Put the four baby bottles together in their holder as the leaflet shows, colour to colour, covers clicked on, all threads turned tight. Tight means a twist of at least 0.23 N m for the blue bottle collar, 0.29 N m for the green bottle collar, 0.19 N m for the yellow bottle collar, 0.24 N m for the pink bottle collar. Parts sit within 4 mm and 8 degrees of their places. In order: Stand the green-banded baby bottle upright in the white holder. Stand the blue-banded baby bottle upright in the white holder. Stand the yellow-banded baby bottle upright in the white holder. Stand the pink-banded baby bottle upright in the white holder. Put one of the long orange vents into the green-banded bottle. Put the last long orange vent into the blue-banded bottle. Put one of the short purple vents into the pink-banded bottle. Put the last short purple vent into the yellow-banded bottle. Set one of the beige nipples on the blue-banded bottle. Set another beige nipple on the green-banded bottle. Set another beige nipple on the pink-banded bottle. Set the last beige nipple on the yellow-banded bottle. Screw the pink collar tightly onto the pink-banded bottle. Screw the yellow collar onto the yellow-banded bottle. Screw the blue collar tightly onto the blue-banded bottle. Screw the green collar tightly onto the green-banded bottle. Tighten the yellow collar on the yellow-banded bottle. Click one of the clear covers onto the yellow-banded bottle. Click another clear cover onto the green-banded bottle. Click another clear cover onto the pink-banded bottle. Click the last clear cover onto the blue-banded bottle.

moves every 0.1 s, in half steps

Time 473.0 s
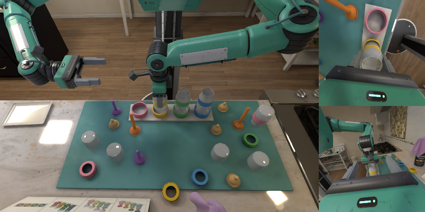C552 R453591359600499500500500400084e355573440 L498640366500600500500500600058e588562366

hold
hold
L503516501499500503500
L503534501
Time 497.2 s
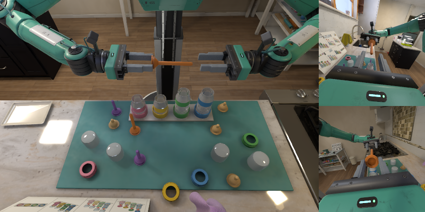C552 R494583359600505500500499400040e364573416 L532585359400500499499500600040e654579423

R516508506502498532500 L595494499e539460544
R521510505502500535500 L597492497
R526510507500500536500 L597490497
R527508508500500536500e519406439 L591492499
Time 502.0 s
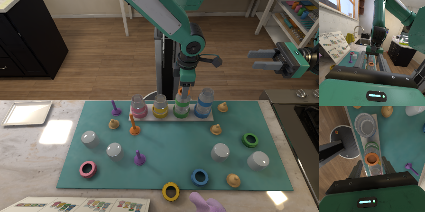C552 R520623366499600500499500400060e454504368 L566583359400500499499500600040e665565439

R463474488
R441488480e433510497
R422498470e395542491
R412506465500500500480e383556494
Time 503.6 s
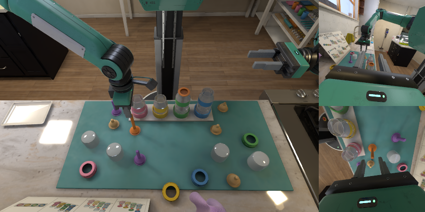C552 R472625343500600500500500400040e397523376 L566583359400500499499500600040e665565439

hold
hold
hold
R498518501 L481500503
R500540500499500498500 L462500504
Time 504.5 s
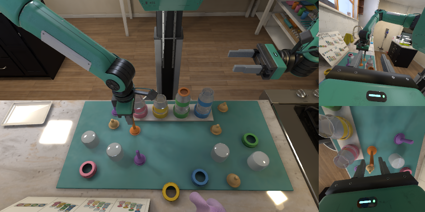C552 R471637343501600500500500400040e399531374 L550584359400499500500500600068e661572432

L412504509
R498502504 L421504508e467528455
L440504507
L459502503
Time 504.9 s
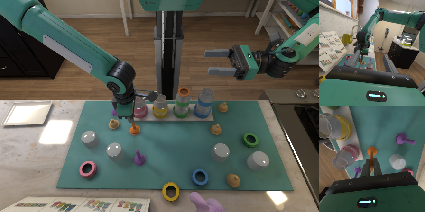C552 R471638343501600500500500400011e399533374 L533585360400499500500500600070e655579424

L479500502
R499496503
R502478503501500497500
R505460504500500493500
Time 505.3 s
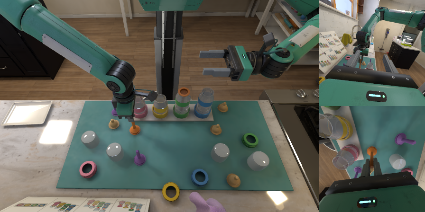C552 R472637343502600500500500400011e398532374 L531586359400499499499500600070e653580422

R512448507498500482500 L498498504
R518446509498500472500
R523454513499500467500
R526462517500500464500
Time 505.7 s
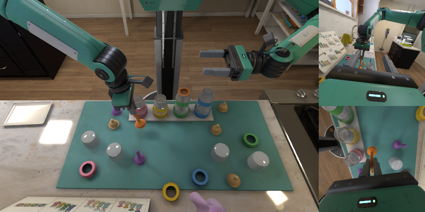C552 R476626345519598499500499400011e389530380 L531586360400499499499500600070e653580422

R527464515499500462500
R528462513499500462500
R526462514499500462500
R527462515499500462500
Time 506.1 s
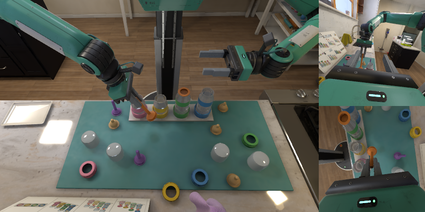C552 R481618347545589499500499400011e379535388 L531586359400499499499500600070e653580422

R526462514500500464500e468530531
R524462515500500464500e471532532
R524462515499500462500e472536531
R526460517499500462500
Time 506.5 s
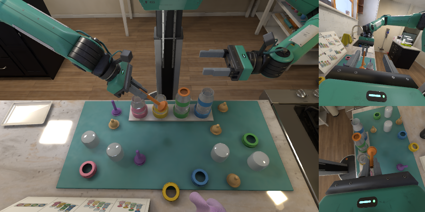C552 R487610350568573499500499400011e372542395 L530586359400499499499500600070e653580422

R527460515499500462500
R526458514499500462500
R524460515499500462500
R522458514499500462500
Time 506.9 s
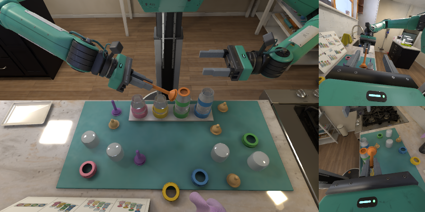C552 R492601353585552499500499400011e367552401 L530586359400499499499500600070e654581422

R522458514499500462500
R523458516499500462500
R523458516499500462500
R523458516499500462500
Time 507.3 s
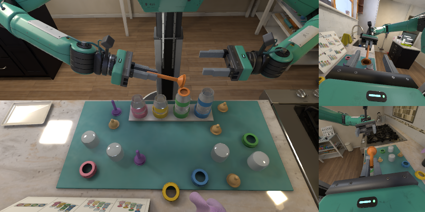C552 R496593356595530499500499400011e366565407 L530586359400500499499500600070e654581422

R523460516500500464500
R520462515499500467500
R515470512498500472500
R510478508499500481500e515534512
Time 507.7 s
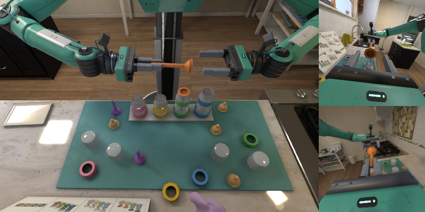C552 R500585358600503499499499400011e368578412 L530586359400499499499500600070e654581422

R506488506501500490500e509512503
Re504504499
hold
hold
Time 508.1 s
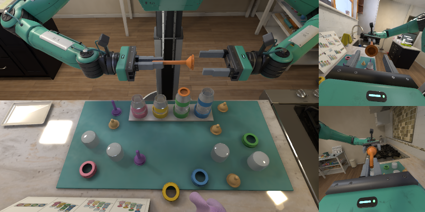C552 R501584359600499499499500400011e369580413 L530586360400499499499500600070e653580422

hold
hold
L488498503500502500500
R499498503 L474498501
L467498501
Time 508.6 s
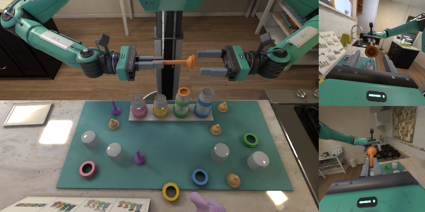C552 R501583359600499499499500400011e369580413 L528586359400499500500500600070e652581420

L469498501
L476498504
L483498504
hold
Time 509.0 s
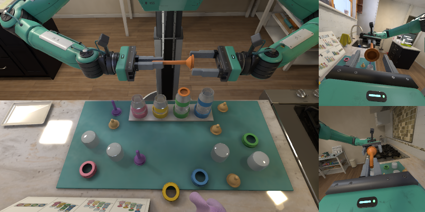C552 R501583359600499499499500400011e369580413 L522586359400499500500500600070e649583417

hold
hold
L499498503499502498466
L499498503
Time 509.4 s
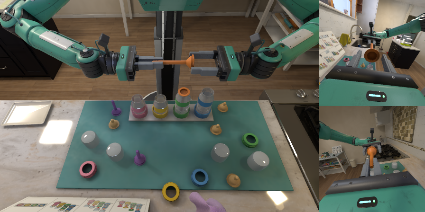C552 R501583359600499499499500400011e369580413 L522585359400500501501501600051e649582416

L499498503500500500500
hold
R499498503497500499500
hold
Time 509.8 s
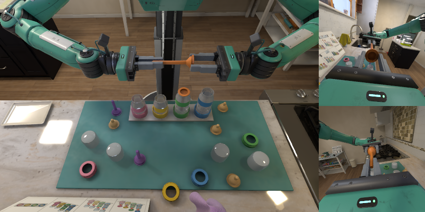C552 R501583359600499499499500400010e369580413 L522586359400500501501501600040e649582416

R499498503500500500530 L501498502500500500495
R499498503500500500500
hold
hold
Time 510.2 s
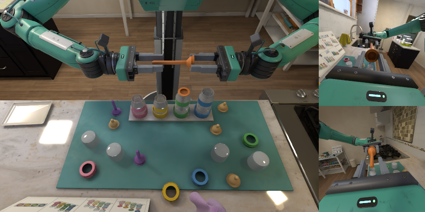C552 R501583359600499499499500400040e369580413 L522586359400500501501500600041e649582416

R489498502
R468498502
R444504506499500503500 L505500504501500497500
R428512507499500510500 L518502505501500490500
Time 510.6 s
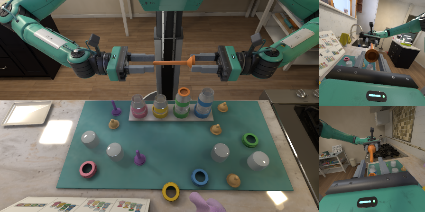C552 R492584359600501499499499400040e366578417 L523586359400501501501500600041e649582417

R427524510502500521500 L523504506498500479500
R445534511501500531500 L522508507499500469500
R461542510500498536500 L520510508498500465500
R467546508501498538500 L519512507499500462500
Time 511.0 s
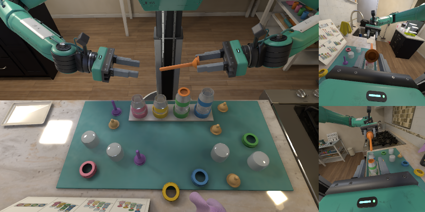C552 R481592360597523499500499400040e359567422 L528588360403523500500500600041e654570416

R470546508502500539500 L516512506499500460500
R471544510501500540500e492454491 L514510507498500458500
R469544511501500540500e495458489 L515510512498500461500
R468544510501500540500e497464488 L517510510498500461500
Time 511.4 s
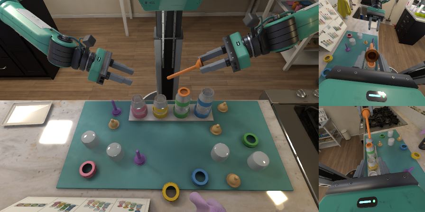C552 R474603361586551499499499400040e357558421 L531590362414551500500500600041e656556411

R469544511501500538500e502470484 L516510509499500460500
R469542511501500538500e503474483 L517508508499500460500
R468542510501500540500e503480483 L519508507499500460500
R468542510501500540500 L519508507498500461500
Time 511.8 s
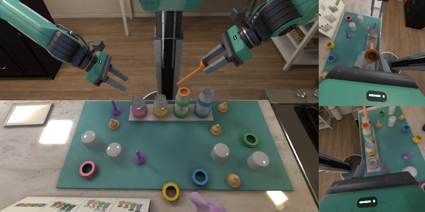C552 R467612363568573499499499400040e357552419 L535592363432574500500500600041e654546406

R466542511502500539500 L518508509498500461500
R466540511502500539500 L518506509498500461500e473462463
R466540511500500539500 L520506508499500460500
R466540511500498539500 L520506508500500461500
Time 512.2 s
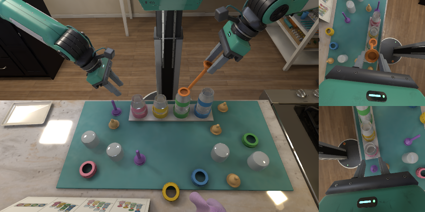C552 R460622365544590499499499400040e359550415 L539594364457590500500500600041e649538399

R465538509502500539500 L520504508499500462500
R465536509502500539500 L520502508498500461500
R465538512500500539500 L520502508498500461500
R466536511501500538500 L520502508499500462500e455462462
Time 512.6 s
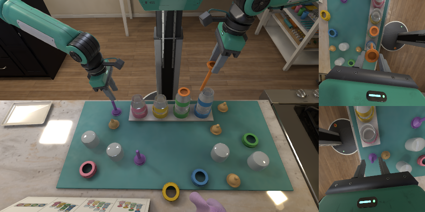C552 R452631366517599499499499400040e362550408 L543595366484599500500500600041e641532390

R472528509501500533500e523500463 L517502508498500468500e460466469
R478520507500500524500e520498469 L513500505498500475500e469478475
R489512505500500514500 L511498505499500484500e480488485
R496504505 Le487498492
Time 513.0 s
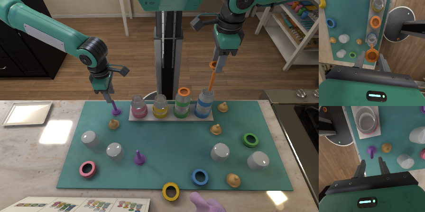C552 R448635367501600499499499400040e366551403 L545596366500600499500501600041e635526385

hold
hold
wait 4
L501500504
R502500503
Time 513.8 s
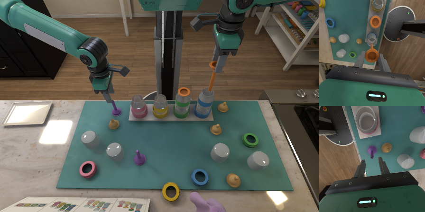C552 R448635367501600499499499400040e366550403 L545596366500600499500501600041e634526385

hold
R501498502
hold
R501502502 L501502502
R501520502 L500520500501498502500
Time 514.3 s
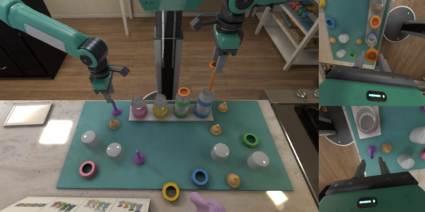C552 R448635367501600499499499400040e366551403 L545596367500600499500501600041e635526385

R503538501501498502500 L500544500502498503500
R503548501 L500566500
R501550502 L500582500
R499538503 L499586503
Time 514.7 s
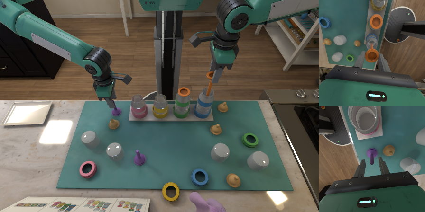C552 R448645366501600500500500400040e368555401 L545609366499600501499499600041e634534384

R501524504498500501467e504510495 L499584503498500501500e491542494
R501510502e504504495 L499562503e493530493
Re504500495 L502542503e495522496
R501498502 L502528503
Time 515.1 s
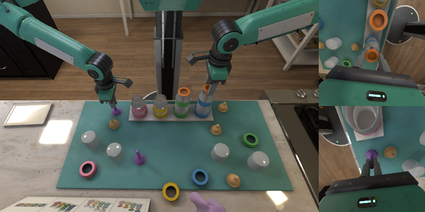C552 R448649366500600499500499400011e369557400 L545624366498600500499500600041e632542382

L501520502
L501510502
R501494502 L501502502500500500519
R501476502
